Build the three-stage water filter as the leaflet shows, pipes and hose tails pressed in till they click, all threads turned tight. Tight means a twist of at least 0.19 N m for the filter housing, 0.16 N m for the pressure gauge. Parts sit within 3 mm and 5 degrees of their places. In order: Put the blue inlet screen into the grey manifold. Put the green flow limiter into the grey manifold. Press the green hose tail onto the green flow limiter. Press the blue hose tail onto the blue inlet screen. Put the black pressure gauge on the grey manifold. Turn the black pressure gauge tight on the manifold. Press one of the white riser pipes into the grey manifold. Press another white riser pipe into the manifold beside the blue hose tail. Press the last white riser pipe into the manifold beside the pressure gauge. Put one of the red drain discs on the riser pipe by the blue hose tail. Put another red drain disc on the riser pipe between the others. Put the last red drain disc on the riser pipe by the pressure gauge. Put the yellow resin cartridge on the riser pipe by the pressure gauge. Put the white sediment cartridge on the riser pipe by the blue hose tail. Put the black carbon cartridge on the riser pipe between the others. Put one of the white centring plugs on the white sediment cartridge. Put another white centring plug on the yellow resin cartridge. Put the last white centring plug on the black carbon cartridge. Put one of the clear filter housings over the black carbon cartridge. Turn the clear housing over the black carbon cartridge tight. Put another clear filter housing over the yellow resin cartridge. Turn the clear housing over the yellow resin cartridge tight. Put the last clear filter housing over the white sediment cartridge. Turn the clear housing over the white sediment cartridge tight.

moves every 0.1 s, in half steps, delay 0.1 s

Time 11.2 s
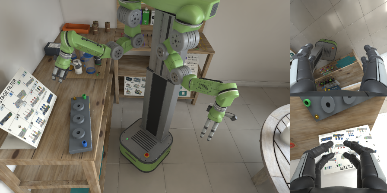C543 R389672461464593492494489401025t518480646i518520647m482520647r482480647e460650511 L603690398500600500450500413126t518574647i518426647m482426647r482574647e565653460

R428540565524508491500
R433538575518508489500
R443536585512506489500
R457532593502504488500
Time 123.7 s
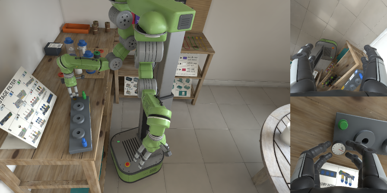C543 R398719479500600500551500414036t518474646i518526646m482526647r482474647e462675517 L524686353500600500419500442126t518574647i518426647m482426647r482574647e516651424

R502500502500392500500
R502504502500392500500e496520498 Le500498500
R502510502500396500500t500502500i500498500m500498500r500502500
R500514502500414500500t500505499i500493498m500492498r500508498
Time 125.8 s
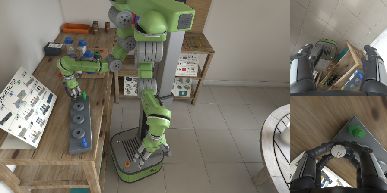C543 R397722479501600500577500437020t519482645i518518645m482517645r482482646e462677517 L524686353500600500419500442126t518574647i518426647m482426647r482574647e516650424

R502498502500608502500
R502498502500606500500
R502496502500606500500
R502496502500608500500
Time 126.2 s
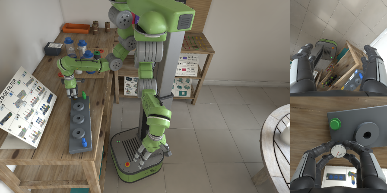C543 R397722479500600500497500400020t519483645i518518645m482517645r482482646e463674518 L524686353500600500419500442126t518574647i518426647m482426647r482574647e516651424

R502498502500608500500e502492502
R502498502500608500500
R502496502500608500500
R502496502500608502500
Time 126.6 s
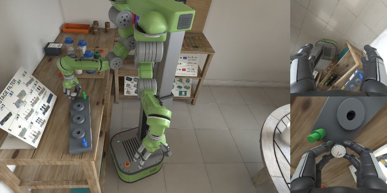C543 R397722479500600500425500434020t519483645i518518645m482517645r482483646e463672518 L524686353500600500419500442126t518574647i518426647m482426647r482574647e516651424

R502498502500608502500
R502496502500606500500e502490500
R502496502500608500500
R502498502500608500500
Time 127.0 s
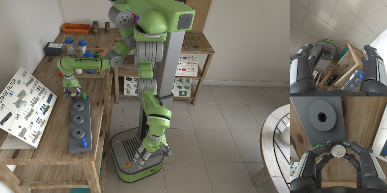C543 R397722479500600500400500509020t519483645i518518645m482517645r482483646e463669518 L524686353500600500419500442126t518574647i518426647m482426647r482574647e516651424

R502498502500608500500
R502496502500608500500e500488500
R502496502500608500500
R502498502500604500500
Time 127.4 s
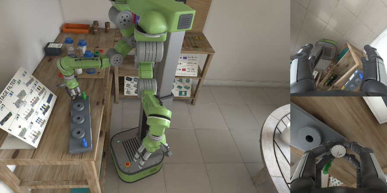C543 R397723479500600500438500579020t519483645i518518645m482517645r482483646e464666518 L524686353500600500419500442126t518574647i518426647m482426647r482574647e516651424

R502498502500586500500i501466482m501467482r501534481
R502496502500564500500
R502496502500536500500i501466482m501467482r501534481
R500498502500512500500i501466482m501467482r501534481
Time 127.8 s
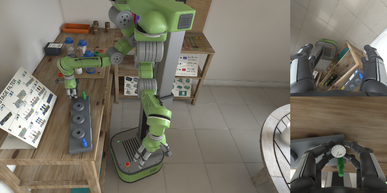C543 R397723479500600500489500599020t519483645i518518645m482517645r482483646e464664518 L524686353500600500419500442126t518574647i518426647m482426647r482574647e516651424

Ri501466482m501467482r501534481
Ri501466481m501467482r501534481
Rt498521491i501469484m501470485r501531484
Rt498515494i502476489m502477490r502525489
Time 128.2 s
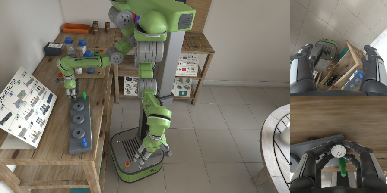C543 R397723479500600500494500600020t519483645i518518645m482517645r482482646e464664518 L524686353500600500419500442126t518574647i518426647m482426647r482574647e516651424

R500496502i502475489m502477490r502525489
Ri502475489m502476489r502525488
Rt499516493i502475489m502476489r502525488
Ri502476489m502476489r502525488
Ri502475489m502476489r502525488
Ri502475489m502476489r502525488
Rt499508497i501487495m501487495r501513495
Rt499500500i500499500m500499500r500501500
Rt500499500i500501500m500501500r500499500
Rt500499500i500501500m500501500r500499500
Rt500499500i500502500m500501500r500499500
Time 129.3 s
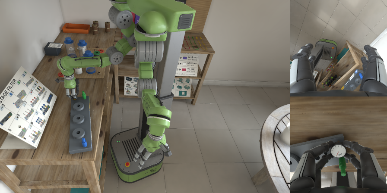C543 R397722479500600500494500600024t519480646i518520646m482520646r482480647e464663518 L524686353500600500419500442126t518574647i518426647m482426647r482574647e516651424

Rt500498500i500502500m500502500r500498500
Rt500497499i500503499m500502499r500498499
Rm500502499r500498499
Rt500499500i500501500
Rm500501500
R502496502500486500500t500498501i500502501m500503501r500497501
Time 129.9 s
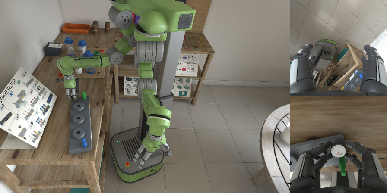C543 R397722479500600500494500600031t519476645i518523645m482522645r482477646e464663518 L524686353500600500419500442126t518574647i518426647m482426647r482574647e516651424

R502488502500464500500i500503501m500503501e500506500
R500484502500436500500m500503501e498508498
R500484502500410500500e498510498
R502490502500398500500t499499500r500499500e498512498 Le500500500
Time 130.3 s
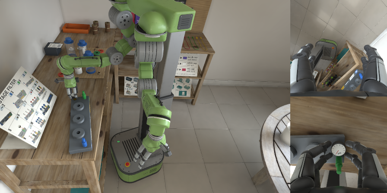C543 R397720479500600500459500591035t519475646i518526646m482525646r482474647e463665518 L524686353500600500419500442126t518574647i518426647m482426647r482574647e516651424

R502496502500394500500e498512498
R500498502500392500500
R500500502500392500500
R502500502500394500500
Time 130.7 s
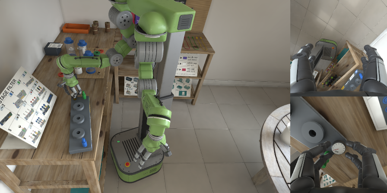C543 R397719479500600500410500543036t518474646i518526647m482526647r482474647e463667518 L524686353500600500419500442126t518574647i518426647m482426647r482574647e516651424

R502498502500394500500e498518498 Le500498500
R500498502500392500500
R500500502500392498500
R500500502500392498500
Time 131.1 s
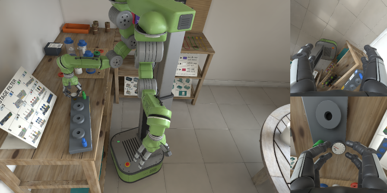C543 R397719479499600500411500454036t518474646i518526647m482526647r482474647e463671518 L524686353500600500419500442126t518574647i518426647m482426647r482574647e516651424

R502500502500392500500
R502500502500394500500
R502498502500394500500
R500498502500392500500e496518498 Le500498500
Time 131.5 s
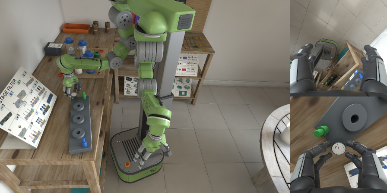C543 R397719479500600500472500404036t518474646i518526647m482526647r482474647e462673517 L524686353500600500419500442126t518574647i518426647m482426647r482574647e516651424

R500498502500392500500
R500500502500394500500
R502500502500394500500
R502500502500392500500
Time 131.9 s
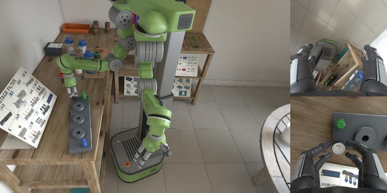C543 R397719479500600500551500414036t518474646i518526647m482526647r482474647e462677517 L524686353500600500419500442126t518574647i518426647m482426647r482574647e516651424

R502500502500392500500
R500502502500392500500
R500506502500392500500
R502510502500404500500t500502499i500497499m500497499r500503499
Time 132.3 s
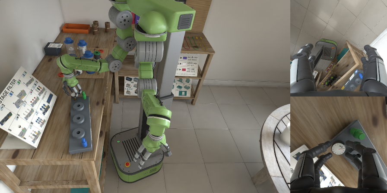C543 R397719479500600500598500479036t518474646i518526647m482526647r482474647e461679517 L524686353500600500419500442126t518574647i518426647m482426647r482574647e516651424

R502514502500424500500t500508498i500488497m500488497r500513497
R502512502500450500500t500504500i500495500m500495500r500505500
R500506502500478500500t500503501i500497501m500497501r500503501
Rt500498501i500500501m500500501
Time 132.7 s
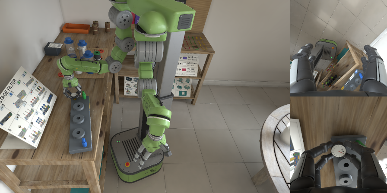C543 R397722479500600500597500526025t518479645i518520645m482520645r482480646e461680517 L524686353500600500419500442126t518574647i518426647m482426647r482574647e516651424

Rt500509497i500485495m500485495r500515495
Rt500519492i500471487m500472487r500529487
Rt500521491i500469484m500469484r500531484
R500498502500514500500t500518492i500471486m500471486
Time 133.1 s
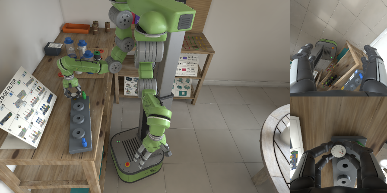C543 R397722479500600500596499528020t518482645i518518645m482518645r482482646e461680517 L524686353500600500419500442126t518574647i518426647m482426647r482574647e516651424

R500498502500538500500t500519491i500470484m500470484r500531483
R500498502500564500500t500520490i500468483m500468483r500532482e500500500
R500498502500588500500t500521490i500467482m500467482r500533482
R500498502500602502500
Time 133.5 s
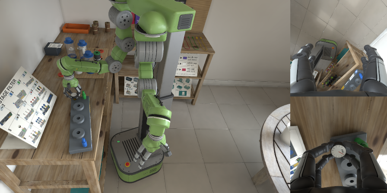C543 R397722479501600500600499493019t519482644i518517645m482517645r482483645e461680517 L524686353500600500419500442126t518574647i518426647m482426647r482574647e516651424

R500496502500608502500
R500496504500608500500
R500498504500608500500e502494502
R500498502500608500500
